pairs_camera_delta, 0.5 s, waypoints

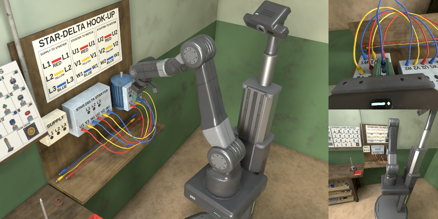R -144 -56 1627, -32 64 70, -56 47 -68, 11. Base. Camera 1903, 0 -82 -57

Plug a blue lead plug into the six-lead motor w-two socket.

position x=-17 y=-6 z=+8 grip=-11 | base forward=+0 left=+0 turn_left=+0.0
